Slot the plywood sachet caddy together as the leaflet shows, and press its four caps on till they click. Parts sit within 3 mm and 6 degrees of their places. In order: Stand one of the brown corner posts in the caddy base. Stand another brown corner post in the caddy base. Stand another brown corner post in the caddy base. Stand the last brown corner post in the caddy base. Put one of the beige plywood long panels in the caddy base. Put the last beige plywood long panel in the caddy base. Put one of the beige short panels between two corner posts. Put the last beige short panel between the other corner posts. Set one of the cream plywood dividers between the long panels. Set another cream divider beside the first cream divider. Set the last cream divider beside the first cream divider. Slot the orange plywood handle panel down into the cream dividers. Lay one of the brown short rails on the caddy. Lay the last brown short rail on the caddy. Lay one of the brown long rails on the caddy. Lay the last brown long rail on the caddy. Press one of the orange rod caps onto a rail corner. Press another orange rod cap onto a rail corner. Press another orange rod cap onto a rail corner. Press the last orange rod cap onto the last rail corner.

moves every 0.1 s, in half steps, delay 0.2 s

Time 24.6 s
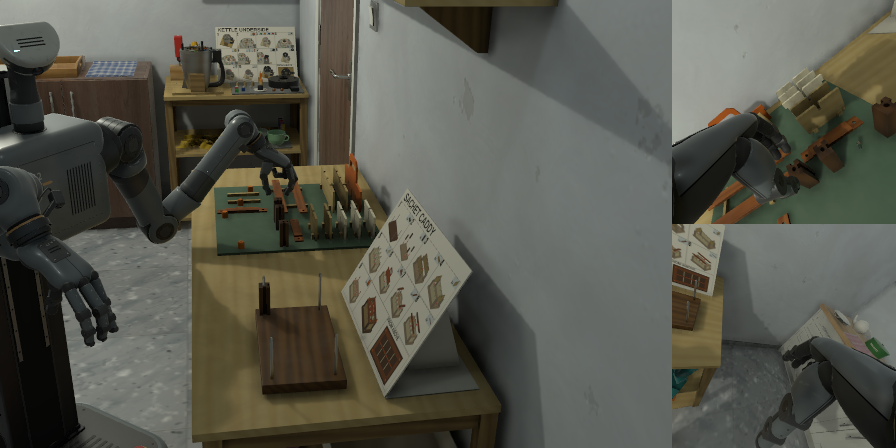C524 R405649498500600500588500452096t517487622i529606623m506607625r482607621e311657508 L460692747500600500402500481035t517479624i526428624m506428624r487460567e383701704

hold
hold
L501516498
L501532498
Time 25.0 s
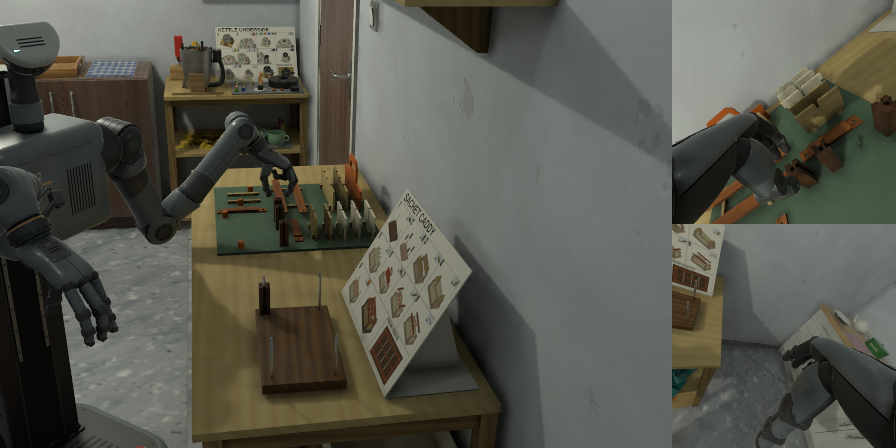C524 R405649498500600500588500452096t517487622i529606623m506607625r482607621e311657508 L460693747500600500402500481035t517479624i526428624m506428624r487460567e383701703

L501536498
L500528500
L500516500
L500508500
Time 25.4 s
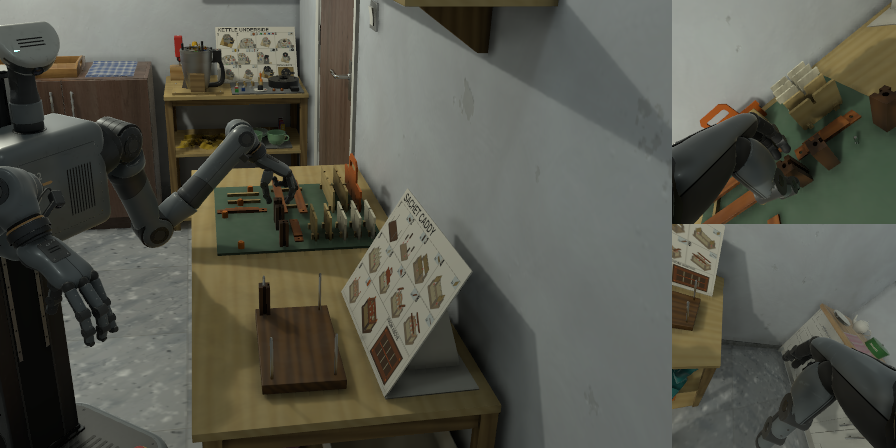C524 R405649498500600500588500452096t517487622i529606623m506607625r482607621e311657508 L460699747500600500402500481035t517479624i526428624m506428624r487460567e380703701

hold
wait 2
Lt500495500i500504500m500504500
hold
Lt500495500i500504500m500504500
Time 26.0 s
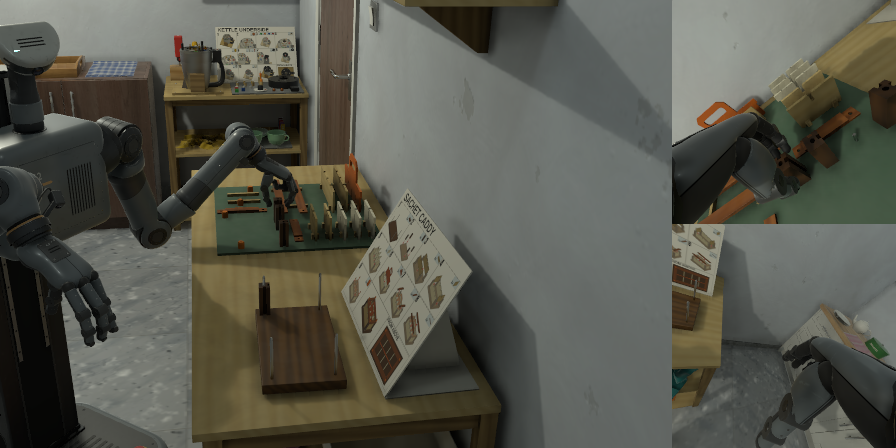C524 R405649498500600500588500452096t517487622i529606623m506607625r482607621e311657508 L460700747500600500402500481035t517479624i526428624m506428624r487460567e379703700

Lt500495500i500504500m500504500
Lt500496500i500504500m500504500
Lt500496500i500504500m500504500
Lt500501500i500499500m500501500
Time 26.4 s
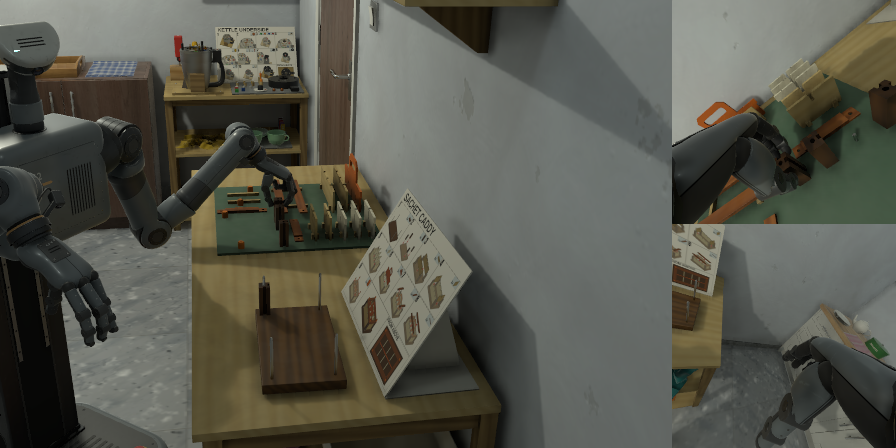C524 R405649498500600500588500452096t517487622i529606623m506607625r482607621e311657508 L460700747500600500402500481023t517473624i525433624m506433624r487460567e379703700

Lt500495499i500501500
Lt501489497i500503499m500503499r500500497
Lt501486496i500506498m500505498
L500494500r500500497
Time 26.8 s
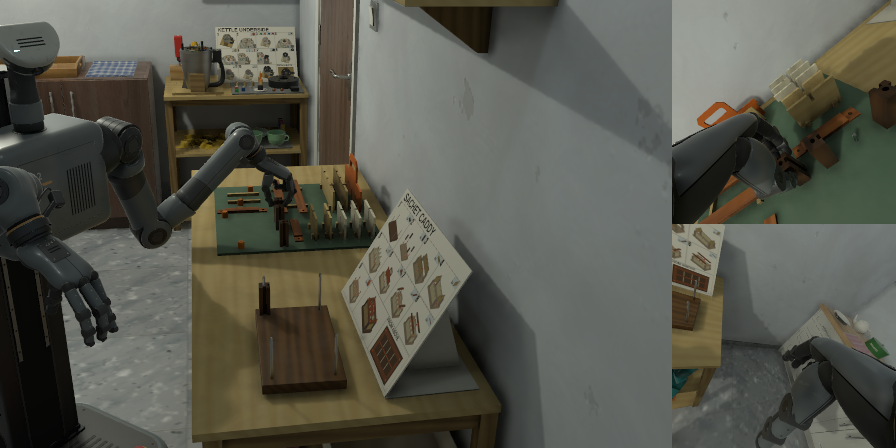C524 R405649498500600500588500452096t517487622i529606623m506607625r482607621e311657508 L460700747500600500402500481022t517472624i525434625m506434624r487460566e379703700

L500482500t501488497i499507499m500507498r500500497
L500464500i499507499r500500497
L500448500r500500497
L503426497500504500500r500500497
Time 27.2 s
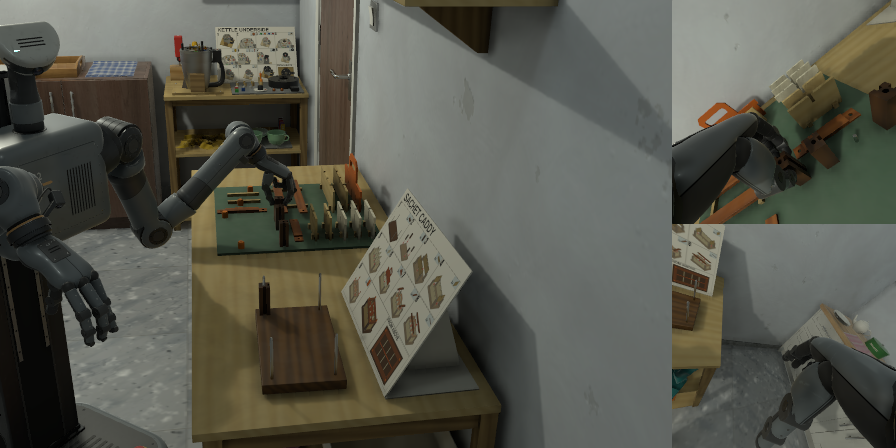C524 R405649498500600500588500452096t517487622i529606623m506607625r482607621e311657508 L460698747500600500402500481019t517470623i525434625m506434624r487460562e381702702

L508402490500510500500e530464561
L518390477500518500500r500499498e512444592
L531390458500526500500e503426604
L542400436500532500500e505416599
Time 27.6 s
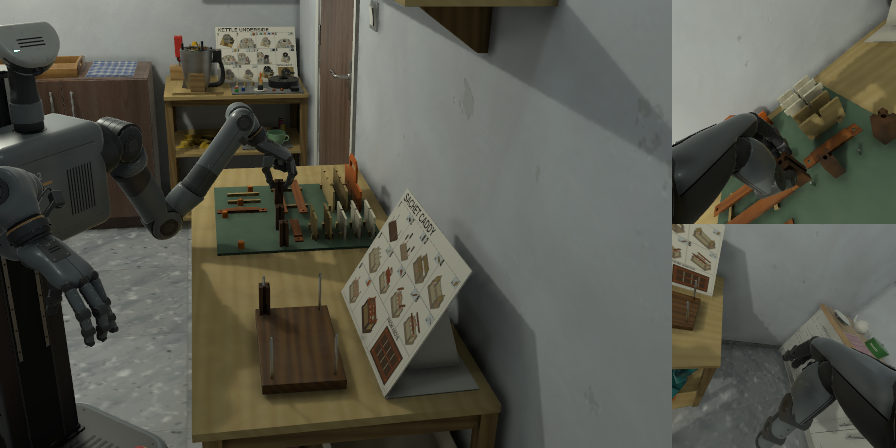C524 R405649498500600500588500452096t517487622i529606623m506607625r482607621e311657508 L462680745500600500401500486019t517471623i525435625m506435624r487460559e386694715

L550416418500536500500r500499499e507410587
L555434403498540499500e507406574
L555448392499542497500e520410555
L552462387499544497500r500499499e542434525
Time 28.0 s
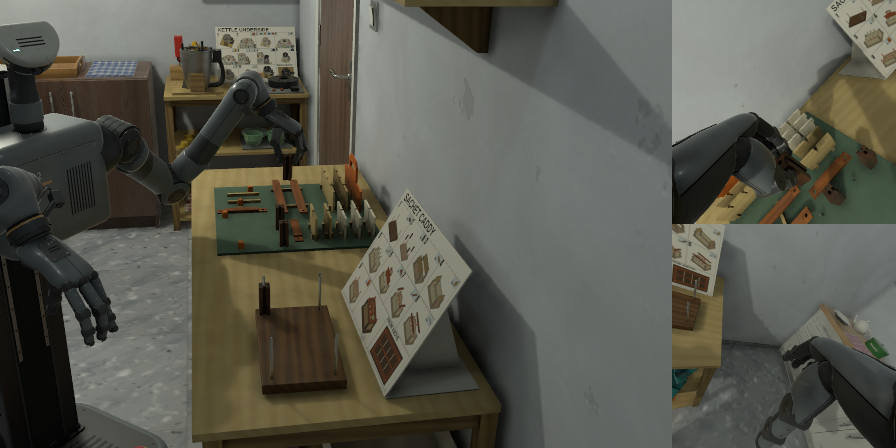C524 R405649498500600500588500452096t517487622i529606623m506607625r482607621e311657508 L471660730499600501401499511019t517471623i525435625m506435624r487458558e388674734

L552472382496546499500e560450503
L551480378496548499500e564458492
L545486376499548497500
L540490374499548497500
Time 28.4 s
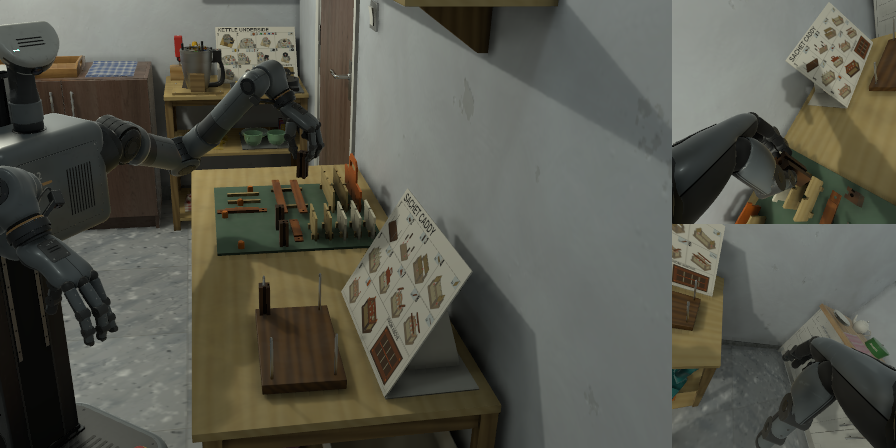C524 R405649498500600500588500452096t517487622i529606623m506607625r482607621e311657508 L482653705499600501410499543019t517471623i525435625m506435624r486457557e399661737

L536494373496546499500
L532500372496546499500e566468465
L528506370499546497500e568480455
L523508368499546497500e569486445
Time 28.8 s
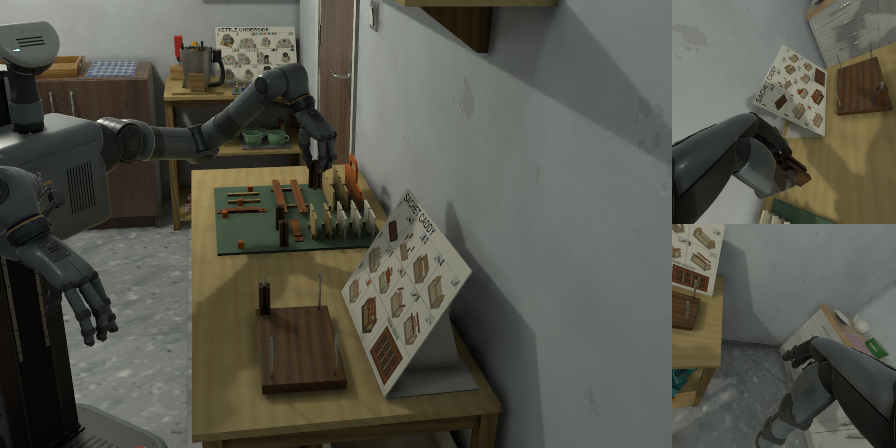C524 R404649498500600500588500452096t517487622i529606623m506607625r482607621e311657508 L490651679499600501430498571019t517471623i525435625m506435624r486457556e414652732

L519512367496544499500
L513516365496540499500
L509520366497538497500
L504526368499536497500
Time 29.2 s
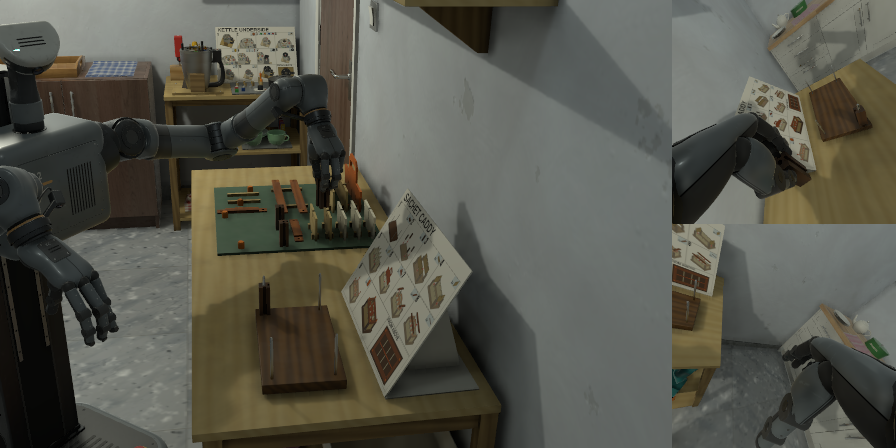C524 R405649498500600500588500452096t517487622i529606623m506607625r482607621e311657509 L495653651499600501457498590019t517471623i525435625m506435624r486457556e428649719

L498534373498532499500
L494540391498522499500
L492544417497512497500
L492542447
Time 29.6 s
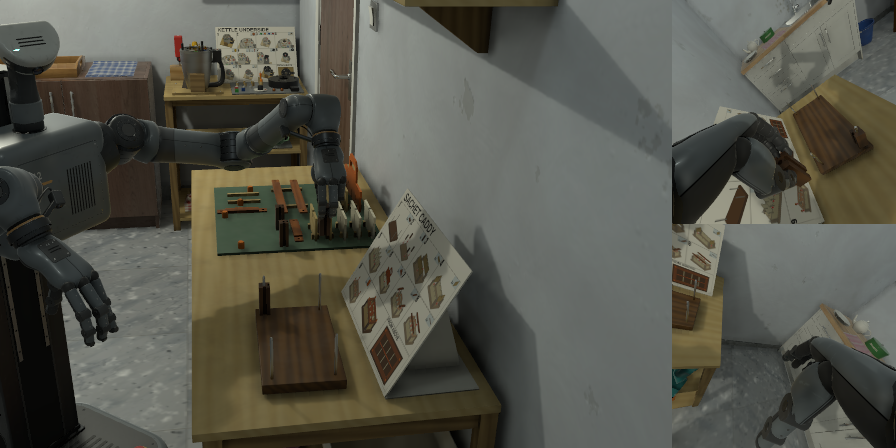C524 R405649498500600500588500452096t517487622i529606623m506607625r482607621e311657509 L495660625499600501480498598019t517471623i525435625m506435624r486457556e438652702

L496536475498502499500
L498526493
L500518500
L500510500
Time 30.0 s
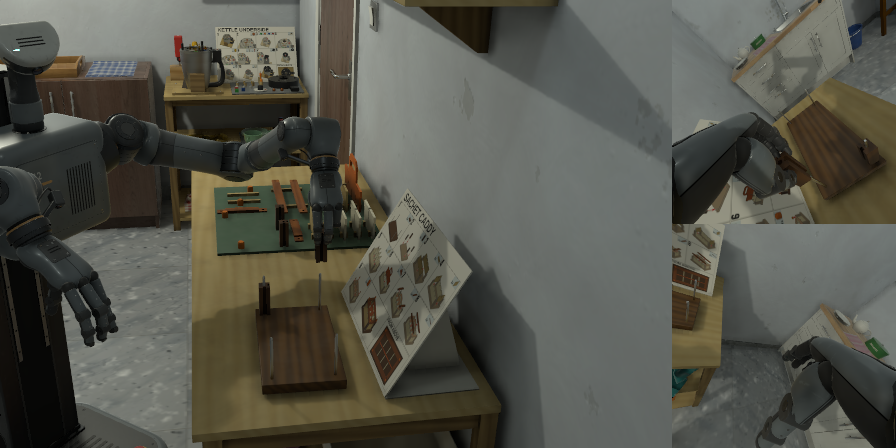C524 R405649498500600500588500452096t517487622i529606623m506607625r482607621e311657509 L494668615499600501483499599019t517471623i525435625m506435624r486457556e438655699

L501506498
L500504500
L500502500
hold
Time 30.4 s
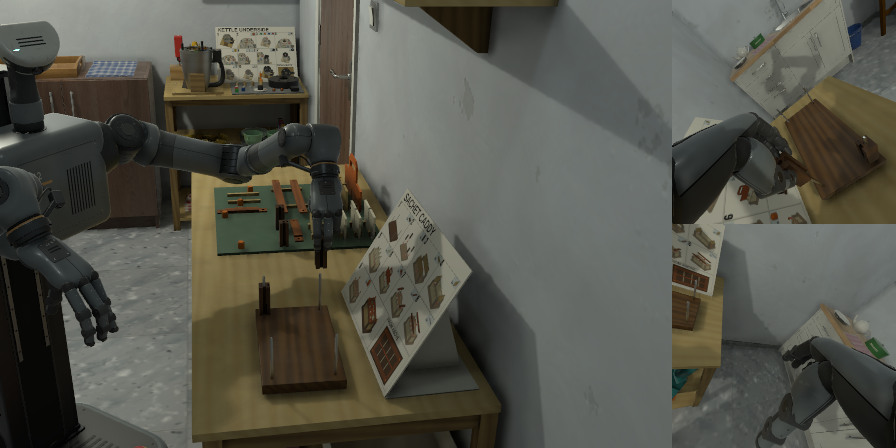C524 R405649498500600500588500452096t517487622i529606623m506607625r482607621e311657509 L494671615500600500483500599019t517471623i525435625m506435624r486457556e437656699

hold
L500506500498500499500
L500512500496502501500
L500514500
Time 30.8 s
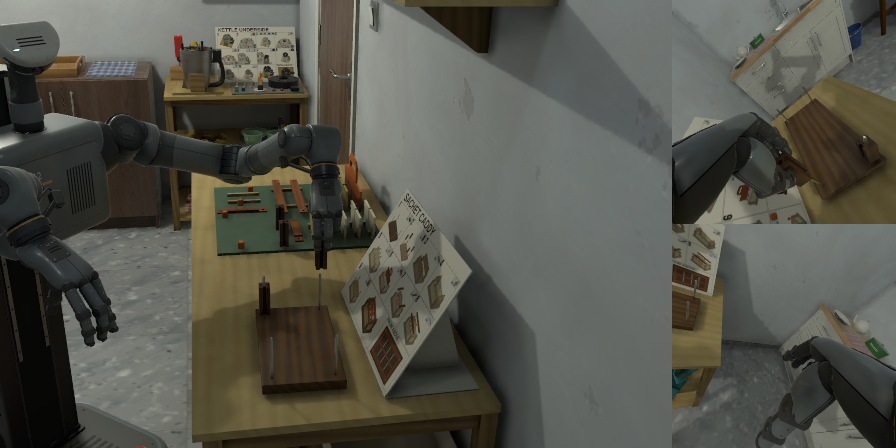C524 R405649498500600500588500452096t517487622i529606623m506607625r482607621e311657509 L494671615500600500483500599019t517471623i525435625m506435624r486457556e437657699

L500512500496502501500
L498512499
L498514499
L500518500
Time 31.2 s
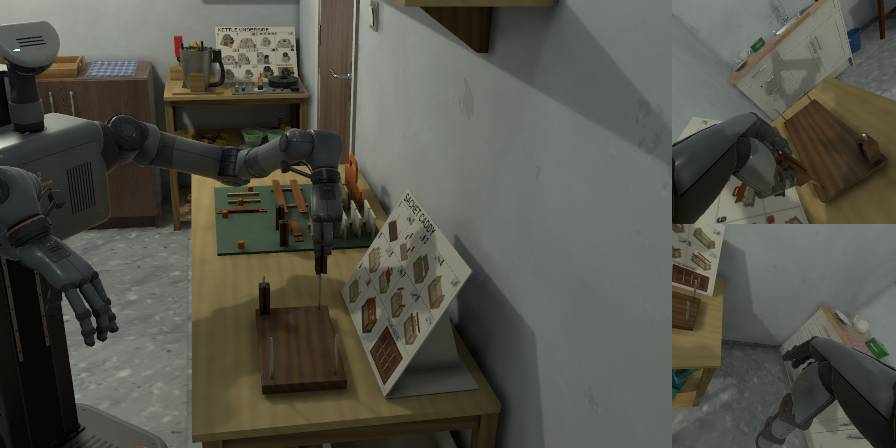C524 R405649498500600500588500452096t517487622i529606623m506607625r482607621e311657509 L494674615499600497485503599019t517471623i525435625m506435624r486457556e436659700

L500522500
L500534500
L500548500
L500558500
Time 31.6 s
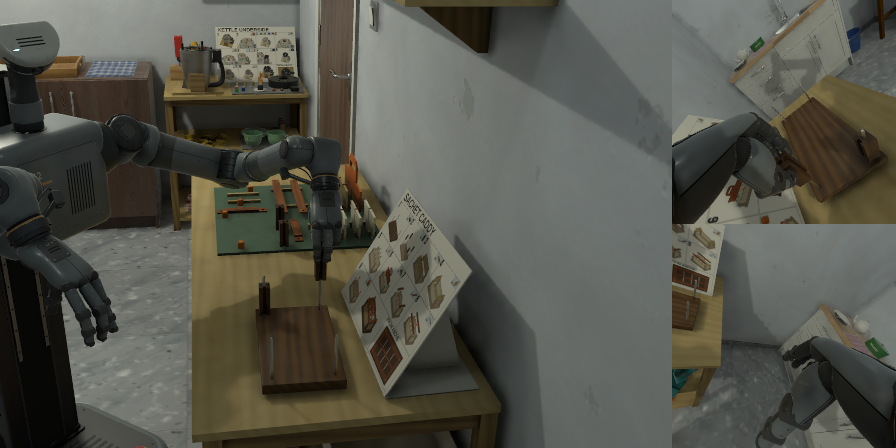C524 R405649498500600500588500452096t517487622i529606623m506607625r482607621e311657509 L494679615499600497485503599019t517471623i525435625m506435624r486457556e435661700

L502558501
L500556500
L500552500
L500538500
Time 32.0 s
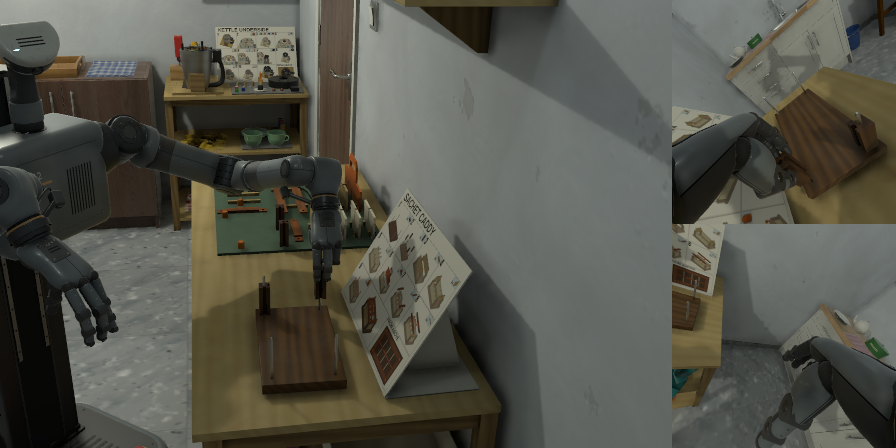C524 R405649498500600500588500452096t517487622i529606623m506607625r482607621e311657509 L494692615499600497485503599019t517471623i525435625m506435624r486457556e433665701

L500522500
L500510500
L500506500
hold
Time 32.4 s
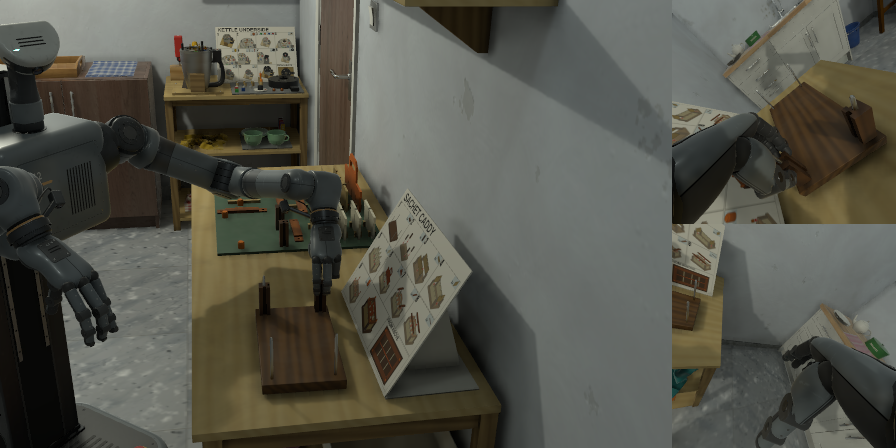C524 R404649498500600500588500452096t517487622i529606623m506607625r482607621e311657509 L494697615499600497485503599019t517471623i525435625m506435624r486457556e431667701

hold
Lt502491498i500505499m500505498
Lt500497499i500502499m500502499
Lt500501500i500499500m500499500
Lt500501500i500498500m500498500
Lt500501500i500498500m500498500
Lt500502500i500498500m500498500
Lt500506500i500495500m500495500r500501502
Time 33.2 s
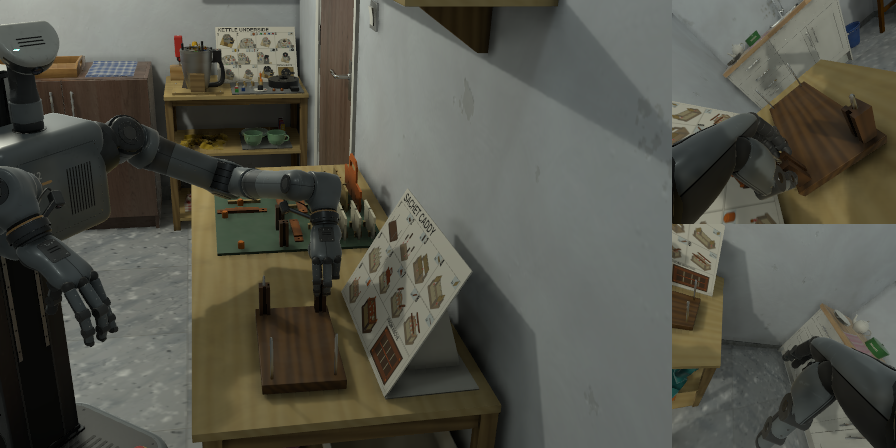C524 R405649498500600500588500452096t517487622i529606623m506607625r482607621e311657509 L494698615499600497485503599023t517473624i525433625m506433624r486457556e431668701

L500498500t500506500i500495500m500495500r500501505
Lr500502506
Lr500502506
Lr500501505
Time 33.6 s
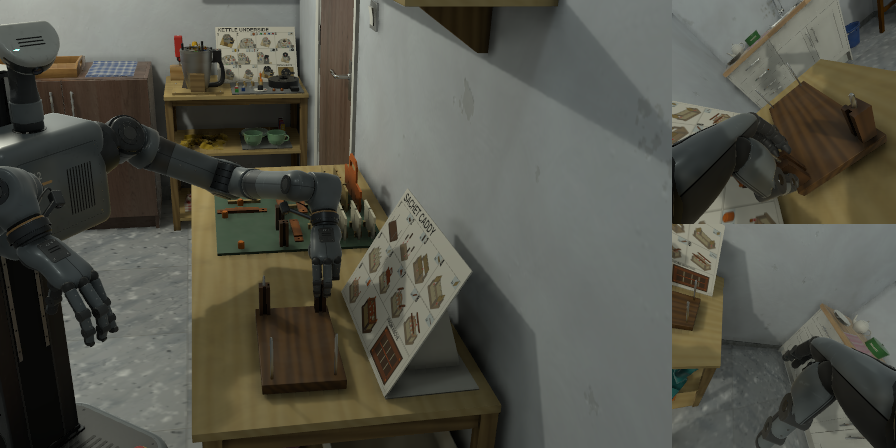C524 R405649498500600500588500452096t517487622i529606623m506607625r482607621e311657508 L494698615499600497485503599033t517478624i526428625m506428624r487458560e431668701

hold
L500496500r500500502
L499480502
L499458502r500500501
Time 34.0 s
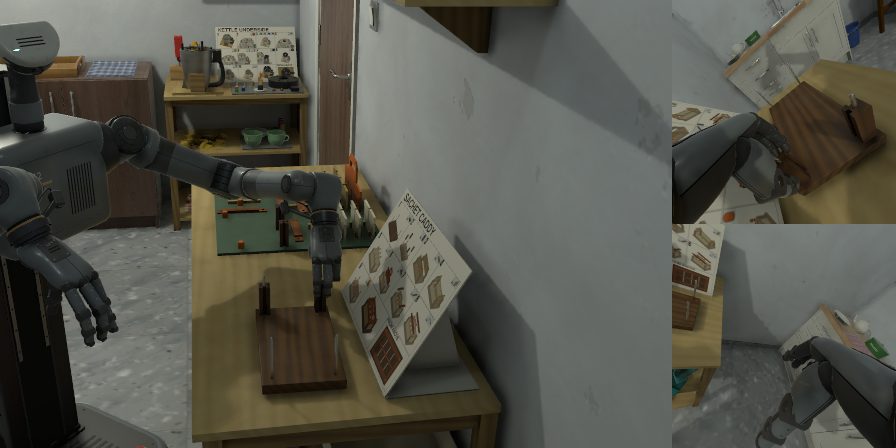C524 R405649498500600500588500452096t517487622i529606623m506607625r482607621e311657509 L494698615499600497485503599035t517479624i526427625m506428624r487460566e431668701

L498432506
L494416519
L482430559
L470456602
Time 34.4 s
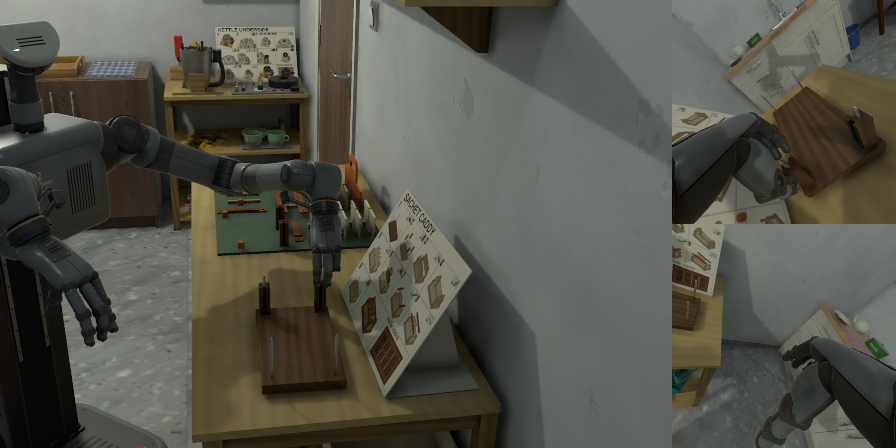C524 R405649498500600500588500452096t517487622i529606623m506607625r482607621e311657509 L494687616500600497485503599035t517479624i526427625m506428624r487460567e433663702

L464476623
L464486629502498501500
L464496629
L462500628
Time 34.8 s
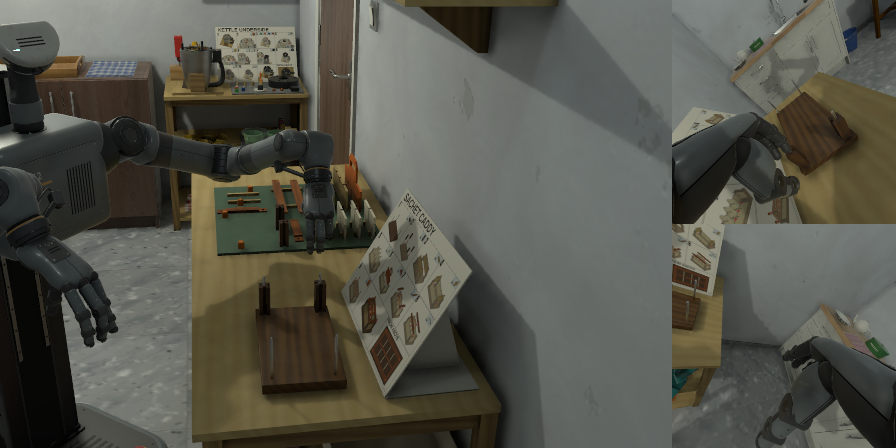C524 R405649498500600500588500452096t517487622i529606623m506607625r482607621e311657509 L488678637500600497484503599035t517479624i526427625m506428624r487460567e422660720

L462504628504500501500
L462508628504498501500
L462512628
L464514629
